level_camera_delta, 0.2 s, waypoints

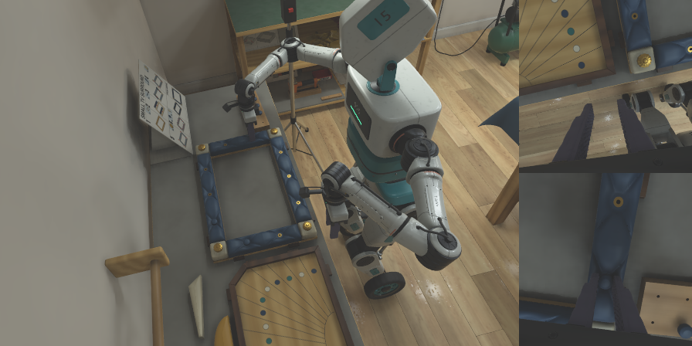R -155 1190 1208, -1 100 0, -22 0 98, 22. L 120 1066 648, 0 100 0, -13 0 99, 38. Base. Camera 1242, -8 76 64, 99 10 0

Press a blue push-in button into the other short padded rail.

R500498501500500499478 L499500500500500500500 B500500500
